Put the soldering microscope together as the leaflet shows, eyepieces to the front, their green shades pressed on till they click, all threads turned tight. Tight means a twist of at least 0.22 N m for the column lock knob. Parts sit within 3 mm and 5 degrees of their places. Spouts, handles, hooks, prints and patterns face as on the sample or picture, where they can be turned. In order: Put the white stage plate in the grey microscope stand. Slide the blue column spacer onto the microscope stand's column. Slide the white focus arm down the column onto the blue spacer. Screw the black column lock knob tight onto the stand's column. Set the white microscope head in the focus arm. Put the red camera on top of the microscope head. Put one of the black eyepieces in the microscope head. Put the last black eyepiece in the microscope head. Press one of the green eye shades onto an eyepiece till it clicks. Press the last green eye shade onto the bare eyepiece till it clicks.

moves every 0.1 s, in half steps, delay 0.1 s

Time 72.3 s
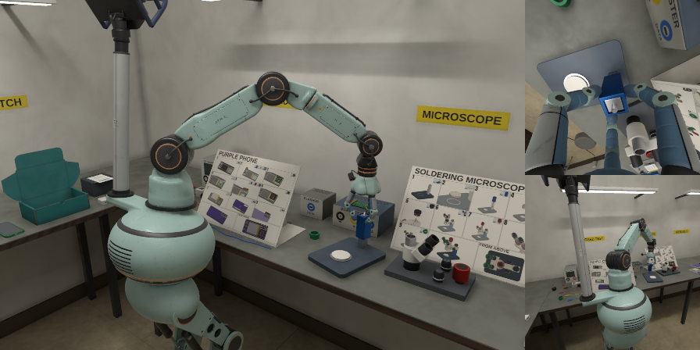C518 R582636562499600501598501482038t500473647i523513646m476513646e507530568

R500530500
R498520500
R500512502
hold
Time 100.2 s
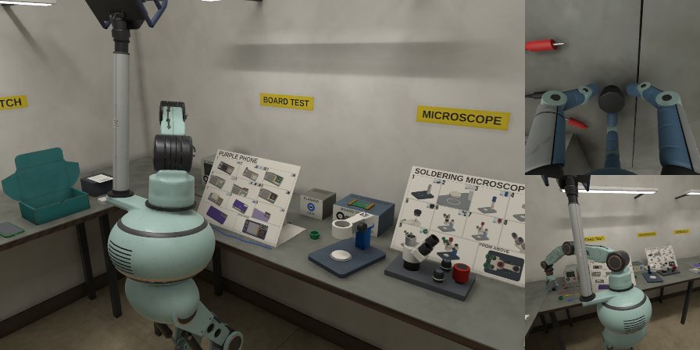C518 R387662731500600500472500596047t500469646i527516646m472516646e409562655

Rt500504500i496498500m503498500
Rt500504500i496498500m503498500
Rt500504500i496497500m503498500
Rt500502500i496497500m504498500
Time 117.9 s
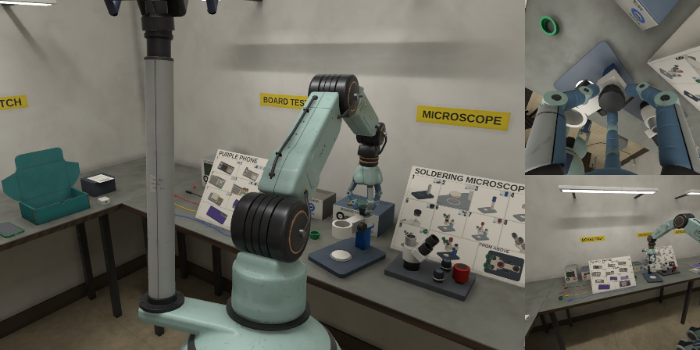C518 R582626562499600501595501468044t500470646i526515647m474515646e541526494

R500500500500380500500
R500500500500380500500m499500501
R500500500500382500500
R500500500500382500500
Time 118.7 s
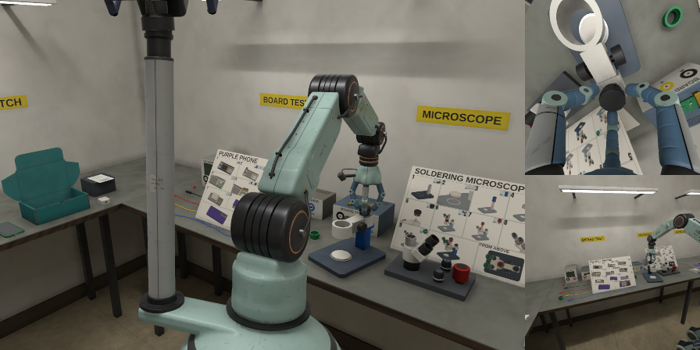C518 R582626562499600501511499599045t500470646i526515647m473515647e541526494

R500500500500380498500
R500500500500380498500
R500500500500382500500
R500500500500382500500
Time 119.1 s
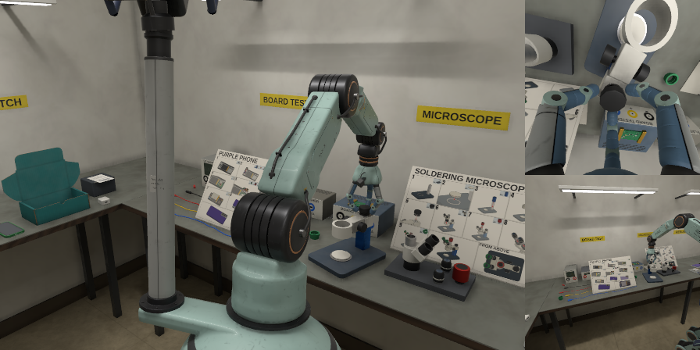C518 R582626562499600501430499571045t500470646i526515647m473515647e541526494

R500500500500380498500
R500500500500380498500
R500500500500382500500
R500500500500386500500
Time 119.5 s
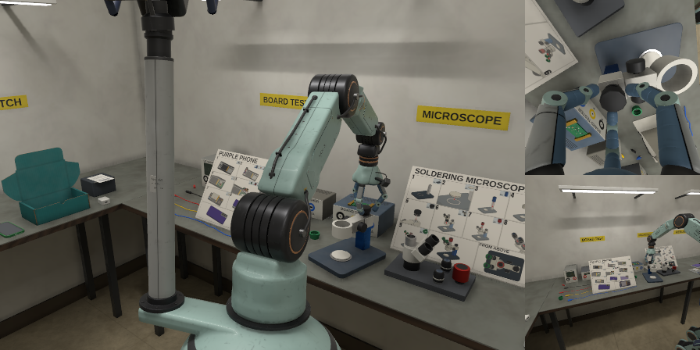C518 R582626562500600501401500490045t500470646i526515647m473515647e541527494

R500500500500400500500
R500500500500422500500
R500500500502458500500
hold
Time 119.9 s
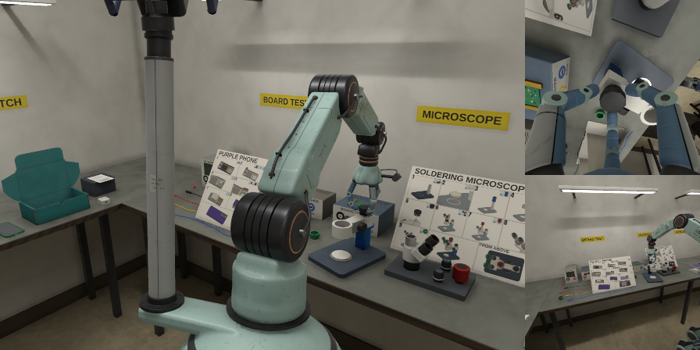C518 R582626562499600501428500431045t500470646i526515647m473515647e541526494

R500500500500498500500
hold
hold
hold
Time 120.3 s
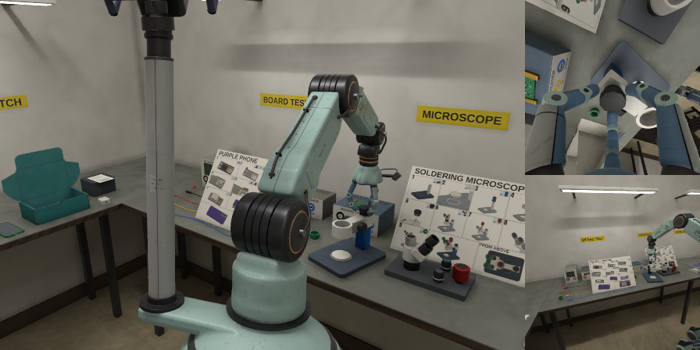C518 R582626562499600501429500429045t500470646i526515647m473515647e541527494

hold
Rt500504501i495498500m505497500
hold
Rt500504500m505497499
Rt500506500i498499500m501500500
Rt500506500i500500499
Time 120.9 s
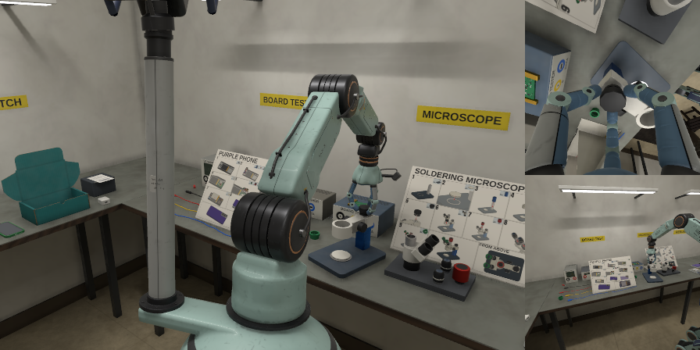C518 R582626562499600501429500429038t500473647i523513647m476513647e541526494

Rt500501499i498499499m503499499
Rt500506497i490494496m511494496
Rt500511495i483490493m518489492
Rt500515493i479488490m521488489
hold
R500500500500516500500
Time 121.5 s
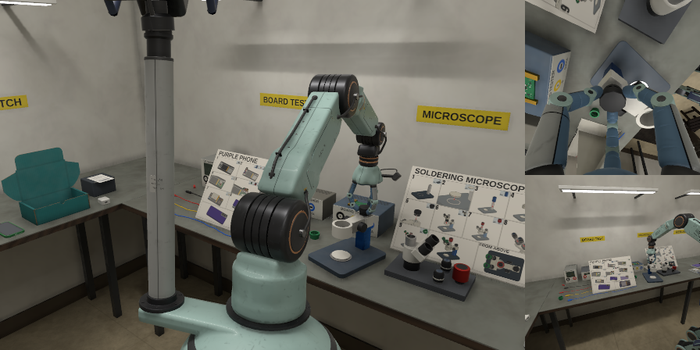C518 R582626562499600501429500429034t500476646i522512646m478512647e541527494

R500500500500544500500
R500500500500574500500m519488490
R500500500500600500500i480490491
R500500500500614500500
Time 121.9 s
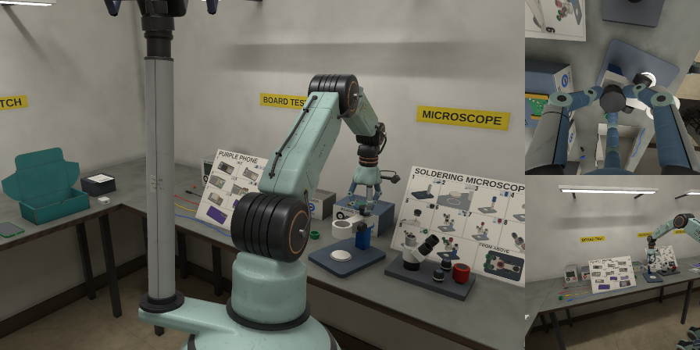C518 R582626562500600501404500473034t500476646i522512646m478513646e541526494

R500500500500618500500
R500500500500620502500
R500500500500622502500
R500500500500620500500
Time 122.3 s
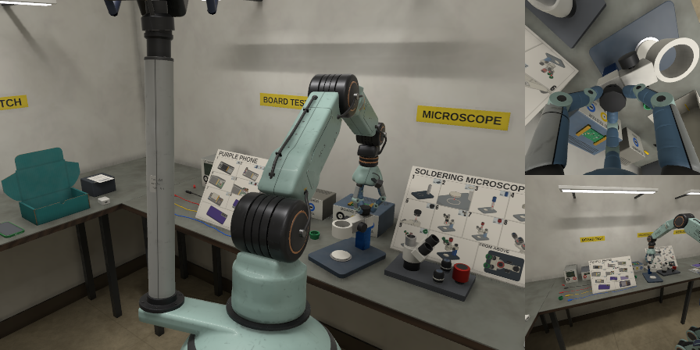C518 R582626562499600501412499548034t500476646i522512646m478512646e541526494

R500500500500620500500
R500500500500618500500
R500500500500618502500
R500500502500620502500
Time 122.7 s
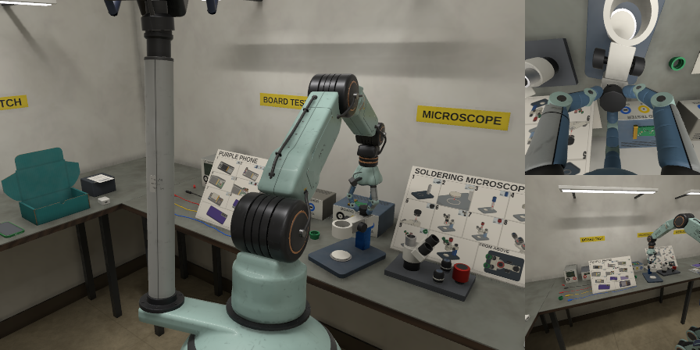C518 R582626562500600501481499598034t500476646i522512646m478512646e541526494

R500500502500622500500
R500500500500620500500
R502500500500618500500
R502500500500620502500
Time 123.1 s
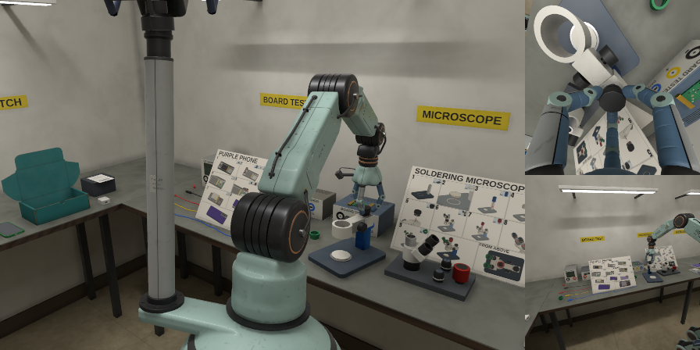C518 R581626562500600501565499576034t500476646i522512646m478512646e541526494

R500500500500620502500
R500500500500620500500
R500500500500620500500
R502500500500620500500
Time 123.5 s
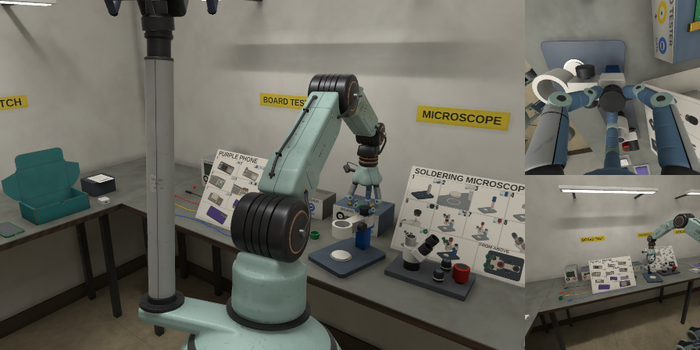C518 R581626562500600501600500497034t500476646i522512646m478512646e541526494

R502500500500620502500
R500500500500620502500
R500500500500620500500
R500500500498620500500
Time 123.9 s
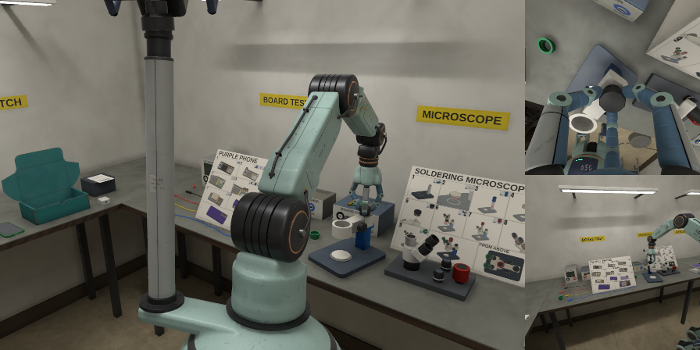C518 R582626562499600501561502420034t500475646i521512646m478512646e541526494

R500500500500620500500
R500500500500610500500
R500500500500590500500
R500500500500560502500
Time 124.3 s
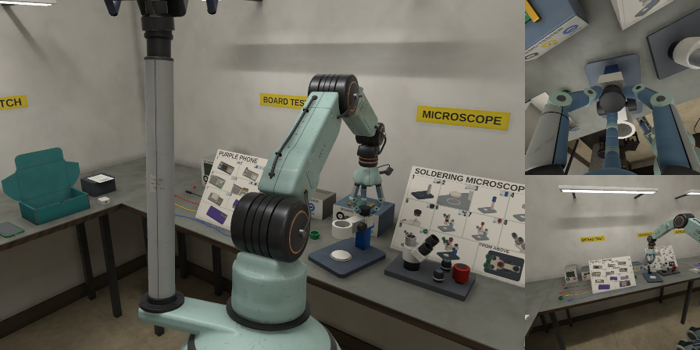C518 R582626562500600501475501403034t500475646i521512646m478512646e541527494

R500500500500528500500
R500500500500508500500
hold
hold
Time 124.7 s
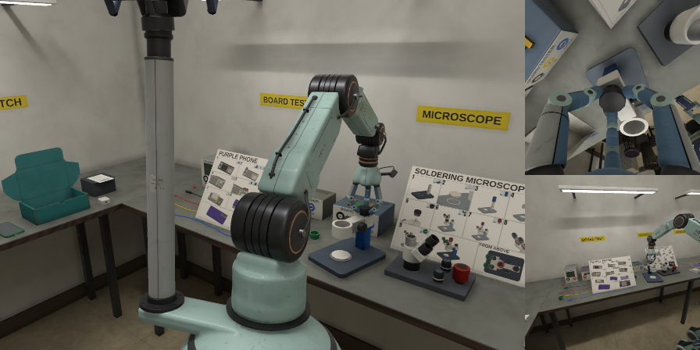C518 R582626562499600501463501407034t500475646i521512646m478512646e541527494

Rt500508497i490495496m510494496
Rt500499500i499500500m501500500
R500500500500498500500t500498500i502501500m498501500
R500500500500494500500t500496500i503502500m497502500
R500500500500470500500i503502500m497502500
R500500500500442500500i502501500
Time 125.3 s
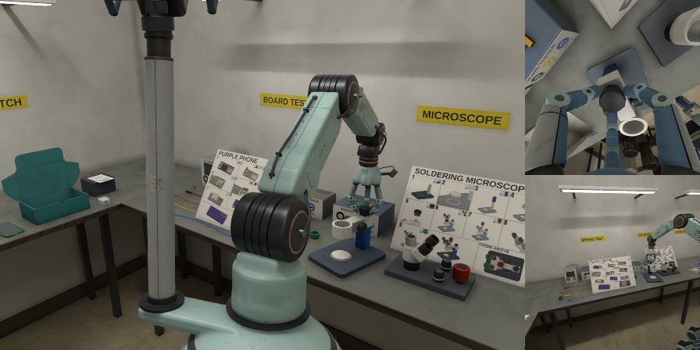C518 R582626562499600501465501406039t500473646i523513647m476513647e541527494

R500500500500412500500i502501500
R500500500500392500500t500499500
R500500500502382500500
R500500500502380500500
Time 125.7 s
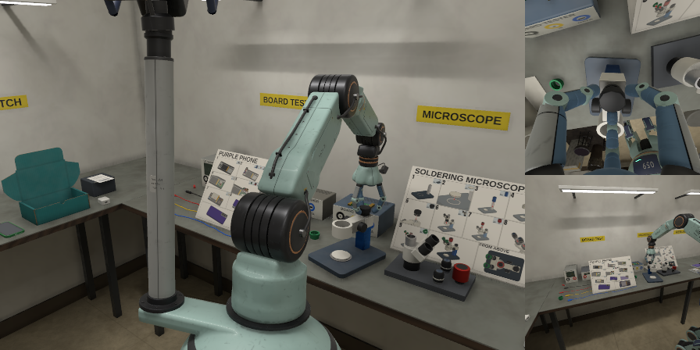C518 R582626562499600501525501403044t500471646i526515647m474515647e541527494

R502500500500380500500
R500500500500382498500
R500500500500382500500
R500500500500380500500
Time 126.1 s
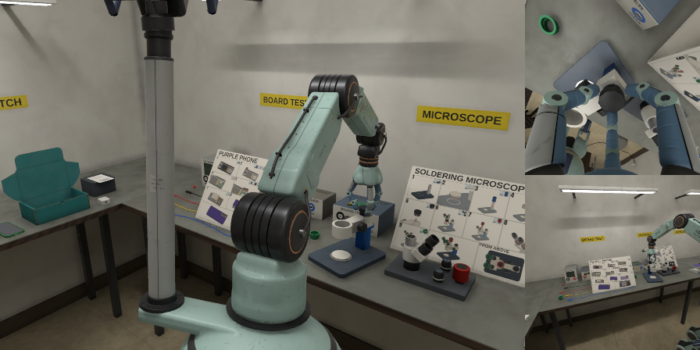C518 R582626562500600501591501458044t500470646i526515647m474515647e541526494

R500500500500380500500
R500500500500382500500
R500500500500382500500
R500500500500382500500
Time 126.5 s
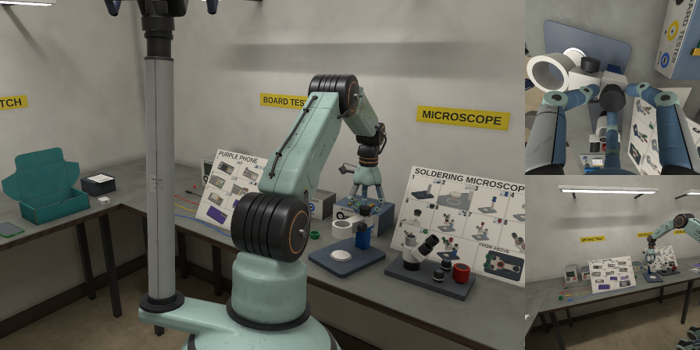C518 R582626562499600501589500545044t500470646i526515647m474515647e541527494

R500500500502380500500
R500500500502380500500
R500500500500382498500
R500500500500380498500
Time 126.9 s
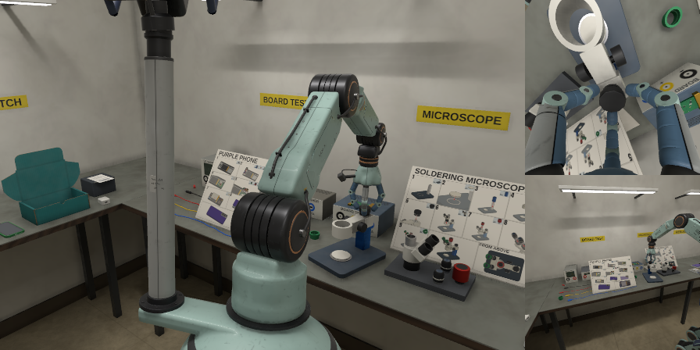C518 R582626562499600502522499598044t500470646i526515647m474515647e541526494

R500500500500380500500
R500500500500382500500
R500500500500382498500
R500500500500380498500
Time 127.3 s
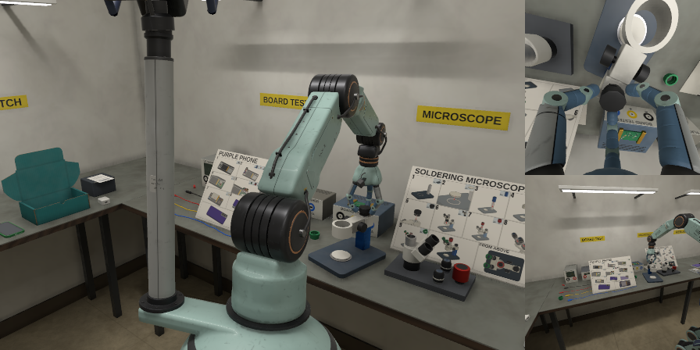C518 R582626562499600501438498578044t500470646i526515647m474515647e541527494

R500500500500380500500
R500500500500380500500
R500500500500380500500
R500500500500384500500
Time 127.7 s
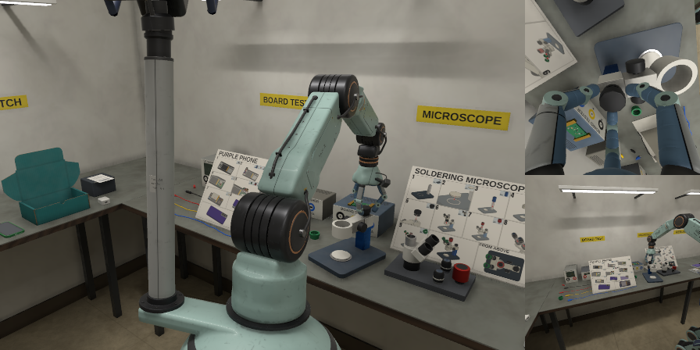C518 R582626562499600501400499501044t500470646i526515647m474515647e541527494

R500500500502400500500
R500500500502424500500
R500500500500456498500
hold
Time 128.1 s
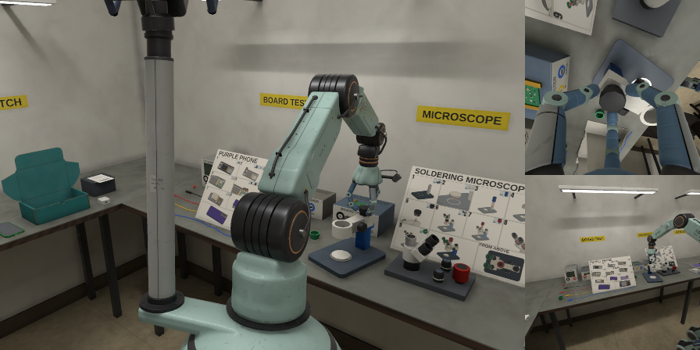C518 R582626562499600501426500433044t500470646i526515647m474515647e541526494

R500500500500498500500
hold
hold
Rt500504500i496498500m505497500
